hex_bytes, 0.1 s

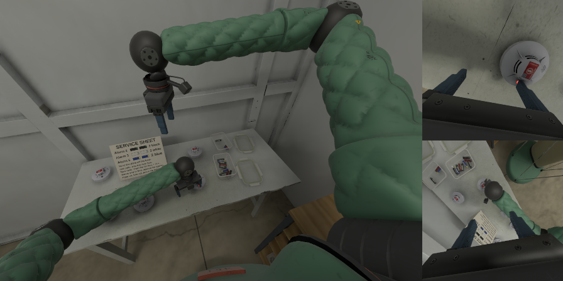R -149 285 399, 0 100 0, -6 0 -100, 72. L -115 719 388, 1 100 1, 88 -1 47, 110. Base. Head -17 42. Camera 759, 0 68 74, 100 0 0

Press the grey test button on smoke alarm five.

80080080080080080057F8028037B8800800800000800800800800800
